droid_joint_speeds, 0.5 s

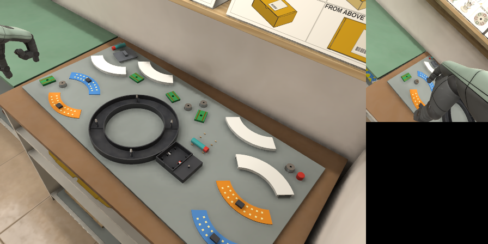R joints -28 40 103 -11 -107 8, 658 291 944, 1 -3 -100, 97 24 0, 58, tips 20 2 149, 20 106 150, 8 52 90, -13 48 80. Torso joints 499. Base. Camera 422 -594 1510, 53 45 -72, 68 -73 5

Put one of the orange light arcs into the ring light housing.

[0.27, -0.21, -0.21, 0.66, 0.42, -0.93, 0.75, 0.002, 0.031, -0.036, 0.005, -0.035, -0.037, 0.000, 0.000, 0.000, 0.000, 0.000, 0.000, 0.000, 0.000, 0.000, 0.000]
